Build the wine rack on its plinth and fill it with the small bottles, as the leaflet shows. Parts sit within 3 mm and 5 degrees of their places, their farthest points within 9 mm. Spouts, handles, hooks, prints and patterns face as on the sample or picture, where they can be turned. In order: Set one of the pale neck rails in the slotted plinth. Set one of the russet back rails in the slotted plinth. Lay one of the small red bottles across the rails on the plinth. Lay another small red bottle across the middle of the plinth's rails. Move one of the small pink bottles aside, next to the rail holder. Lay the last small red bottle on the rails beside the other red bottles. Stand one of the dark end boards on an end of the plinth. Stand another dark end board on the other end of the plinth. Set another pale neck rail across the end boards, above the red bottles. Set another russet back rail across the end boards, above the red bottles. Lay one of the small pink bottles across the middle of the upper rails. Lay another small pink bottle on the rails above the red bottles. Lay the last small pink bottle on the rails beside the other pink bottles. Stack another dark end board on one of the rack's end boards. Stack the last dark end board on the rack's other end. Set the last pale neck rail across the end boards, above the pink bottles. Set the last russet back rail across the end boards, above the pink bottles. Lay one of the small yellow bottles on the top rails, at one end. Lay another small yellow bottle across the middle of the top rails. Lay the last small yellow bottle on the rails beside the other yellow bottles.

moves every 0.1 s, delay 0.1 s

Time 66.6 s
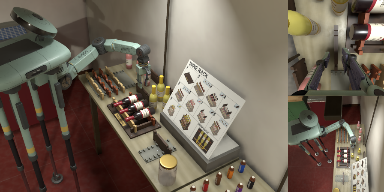C537 R502779660500600500413500450035e427736709

R500501500
R499510500
R499521499500501500486
R500528499
R500528500
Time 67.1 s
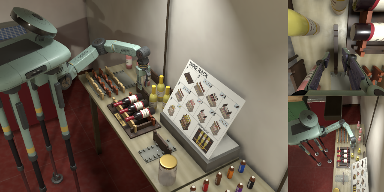C537 R501785660500600500413500451031e427739710

R500523500
R499515500
R499508500
hold
hold
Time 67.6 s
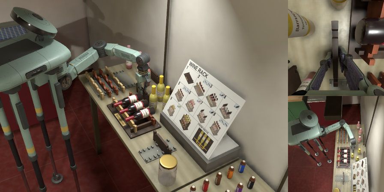C537 R501794660500600500413500451021e427743711

R501499500501500501479
hold
R500500500500500500500
hold
hold
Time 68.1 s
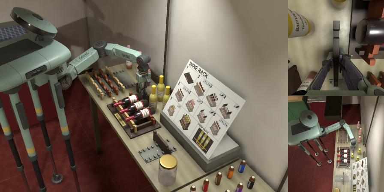C537 R501794660500600500413500451012e428742711

hold
R500499500
R500493500
R500485500
R500475500
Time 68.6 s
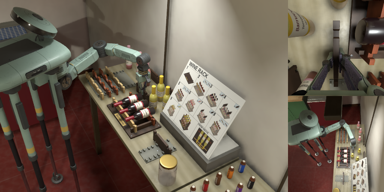C537 R501792660500600500413500451012e428741711

R500470500
R500471500e501490495
R500479499
R500488499
R500495500
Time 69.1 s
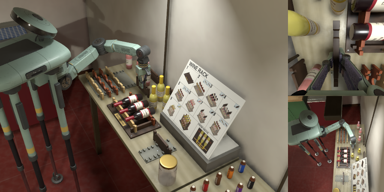C537 R501779660500600500413500451012e428736709

hold
hold
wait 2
R500501501
hold
hold
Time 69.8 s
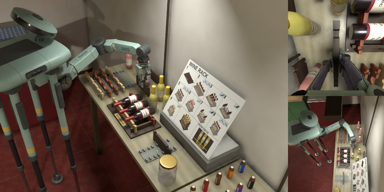C537 R501778660500600500413500451012e428736709

hold
R498492498500498500500
R496483494500494500500
R491473487500489500500
R486469479499483501500
R482466471499478501500
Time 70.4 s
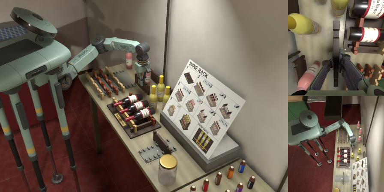C537 R499770656500600500419500441012e427730706

R481464465499475501500
R483468458498474502500
R486472453497473502500
R492479447498472501500e517490473
R498486442498472501500e522495468
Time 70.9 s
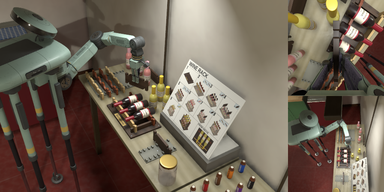C537 R491754635498600497455496411012e431718695

R507497441498472501500e528502462
R513505443499473501500e528506459
R516515445500473501500
R516521449501473501500
R515526452502472500500e520510460
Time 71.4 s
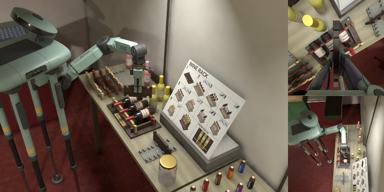C537 R496755604498600495504495400012e445719673

R513528456503473499500e520517462
R511530461502476499500
R509528467502480499500
R506523478501486499500
R504519486501491499500
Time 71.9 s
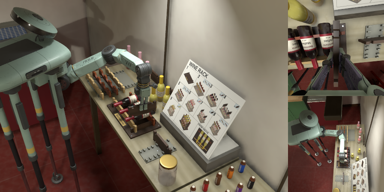C537 R502770583499600499545500411012e452726656

R502511495
R501504499500499500500
hold
hold
R500503501
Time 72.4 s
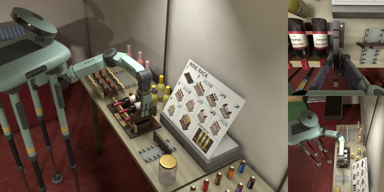C537 R503774581500600500550500413012e453727655

R500506501
R500510501
R500511501
R500511500
R500509500
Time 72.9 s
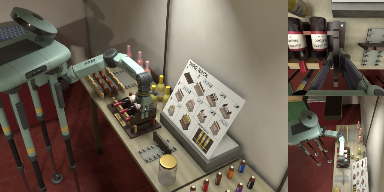C537 R503778581500600500550500413012e454729656

R500510500
R500511500
R500510500
R500511500
R500512500
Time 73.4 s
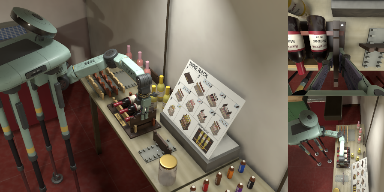C537 R503782581500600499550500413012e454730656

hold
hold
R500502500500500500511
R500499501
R500491501
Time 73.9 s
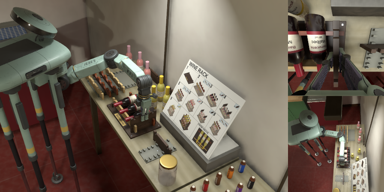C537 R503782581500600499550500413018e454731657

R499481500
R499474499
R500472499501501500512
R503476496500504499500
R506483492499508498500
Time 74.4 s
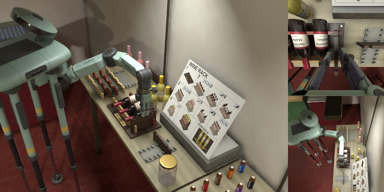C537 R504770580500600499548499412033e452725654

R509488488499513496500
R512491484499518495500
R515493480499522494500
R517495477498525493500
R516496477498525493500
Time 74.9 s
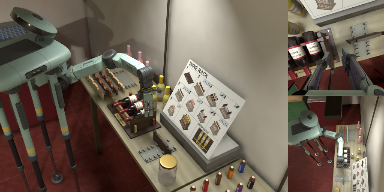C537 R511765572508600496515495401035e453726645

R516497476498526493500
R516498476497526493500
R515500476497525492500
R514503476497525492500
R513507475497526492500
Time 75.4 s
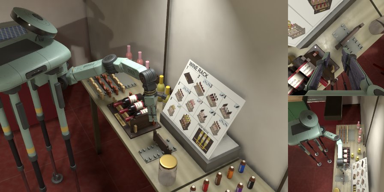C537 R519765559517598486467492406035e454729636

R513510476497526492500
R512511477496525492500
R511512478497524492500
R511513478497525492500
R510513480497522493500
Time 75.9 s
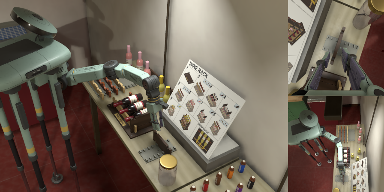C537 R526771547520594472427495432035e456736630

R509513484498519493500
R507514488498514495500
R505513492499509497500
R502509495499505498500
hold
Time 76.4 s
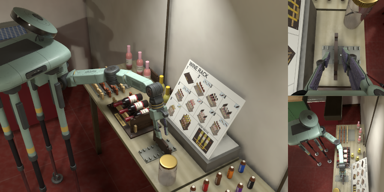C537 R529777541520591465413500451035e457741627

R500500501
hold
R500502500
R500511500
R501521500501500500486
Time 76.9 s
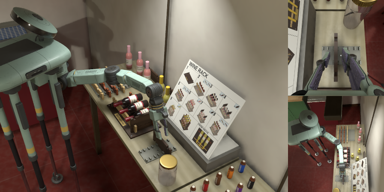C537 R529779541520591464413500450035e457742628

R501527500
R500527500
R500523500
R500516500
R499508500
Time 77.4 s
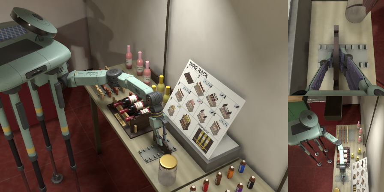C537 R529792541520591465413500450021e459748630

hold
R500500500
R500500500500500501479
hold
hold
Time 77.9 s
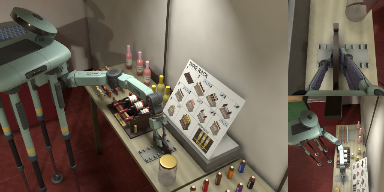C537 R529792541520592465413500450016e459749630

hold
hold
hold
hold
hold
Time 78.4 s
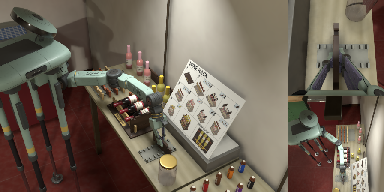C537 R529792541520592465413500450012e459749630

R500499500
R500492500
R500484500
R500475500
R500471500
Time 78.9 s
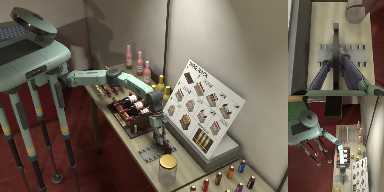C537 R529786541520592465413500450012e458746629

R500472500
R500477500
R500487499
R500496500
hold
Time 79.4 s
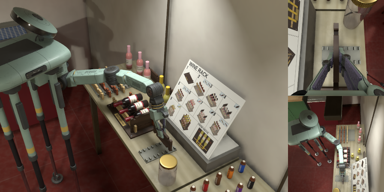C537 R529777541520592465413500450012e456741626

hold
R498493503500502499500
R494485508500504499500
R489478517500508500500
R483475524500513500500
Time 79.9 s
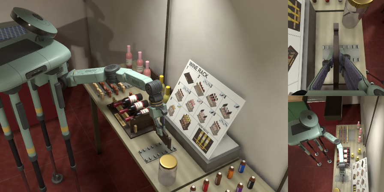C537 R526771544518591464410501456012e457738632

R478474533501518500500
R474472540501521500500
R471473545501523501500
R471478547502524501500
R470484550502525502500
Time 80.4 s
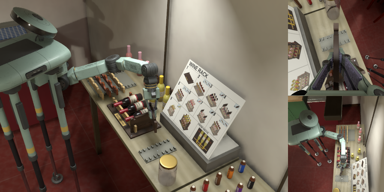C537 R512758565505592461400502492012e456734654

R471489550502525503500
R471495552503525503500
R471499554503525503500
R472501553502523504500
R473501553500522504500e487500537
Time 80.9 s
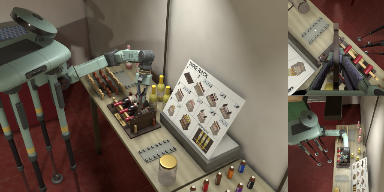C537 R496755592486593466406498535012e452737674

R472501554499522503500e480493542
R472502554498521502500e478495542
R472507553498521502500e476498541
R473513552498521502500e474499539
R473519550498521501500e472500537
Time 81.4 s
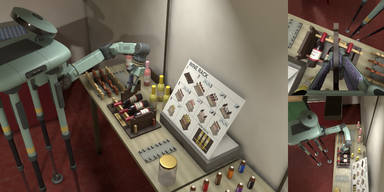C537 R481758620472592472426498568012e439735696

R475524547498521500500e471499534
R480526539499517500500e475499527
R483526531500514500500e478497521
R489523520500510500500e486500513
R495518511500505500500
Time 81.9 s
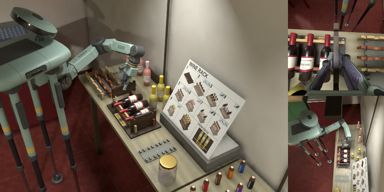C537 R470771638465591479449500586012e426735710

R498511505500502500500
hold
hold
hold
hold
hold
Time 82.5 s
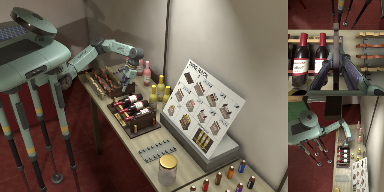C537 R470774640465591479450500587012e425737711

R500503500
R501507500501500500500
R501511500
R500512500
R500510500
R500510500
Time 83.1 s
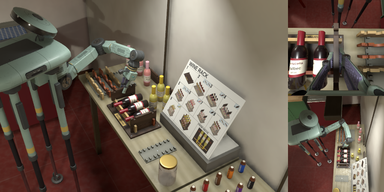C537 R470778639465592480450500587012e426739711

R500510500
R500510501
R500509500
R500510500500500500500
R500506500
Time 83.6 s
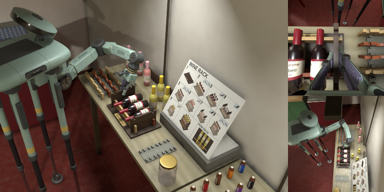C537 R470782640465592480450499587012e426741712

hold
hold
R501502500500500500511
R501499500
R500492500
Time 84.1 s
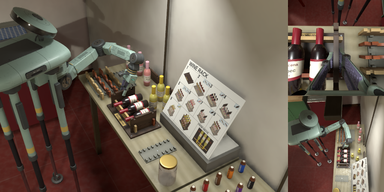C537 R470783640465591480450499587017e426741712

R499482500
R500474500
R500471500500500500512e498483495
R499476503500497500500
R497483508501492500500
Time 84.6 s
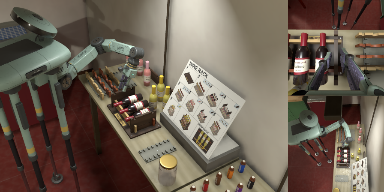C537 R470770640465592480449500586033e425734710

R496488513502487500500
R495491518503482500500
R493494522503478500500
R492496524503476499500
R492497526504474499500e462487516
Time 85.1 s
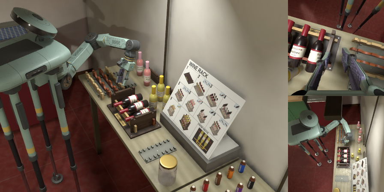C537 R467766650474593474422496563035e411729718

R492497525504474500500e462486513
R493499526504474500500
R493501527504475499500e467500513
R493506530504475499500e468509515
R493510532504475498500e464507513
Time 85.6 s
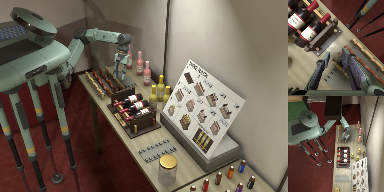C537 R462766664489595472402494519035e392727724

R492514536504474498500
R491516539504474498500
R490517541504475499500e463514510
R491518540503476499500e467518509
R492519537503477499500e468512505
